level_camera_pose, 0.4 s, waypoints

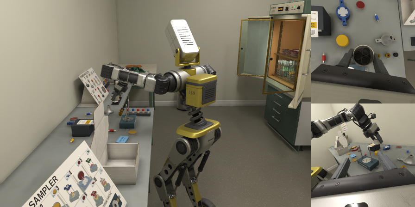R -41 485 1904, -64 0 -76, -76 0 64, 82. L -290 512 1771, -49 86 16, 28 -2 96, 57. Base. Camera 687, 0 30 95, 100 1 0
R490621726436500424424500564082 L428628693451586516528498596057 B500500500

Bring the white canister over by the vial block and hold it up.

R489622727435500424424500565082 L460622708453582533555498584051
